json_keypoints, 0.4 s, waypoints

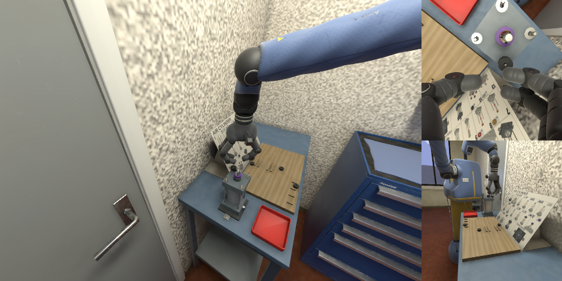R 623 -1 211, 1 0 -100, -26 97 -1, 27, tips 0 -25 159, 15 24 160, -15 24 160. Base. Camera 142 14 619, 82 17 -55, 20 -98 0
{"arm": {"points": [621.9, -0.8, 330.8, 629.0, -23.9, 210.9, 616.7, 21.3, 210.6], "thumb": [0.0, -25.3, 158.6], "index": [15.2, 23.9, 159.8], "middle": [-15.2, 24.3, 160.3]}, "base": [0.0, 0.0, 0.000]}

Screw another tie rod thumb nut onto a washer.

{"arm": {"points": [724.6, -45.9, 286.0, 741.3, -64.6, 166.2, 709.4, -28.5, 165.8], "thumb": [0.0, -25.6, 158.7], "index": [15.2, 24.4, 159.8], "middle": [-15.2, 24.8, 160.2]}, "base": [-0.1, 0.0, 0.000]}
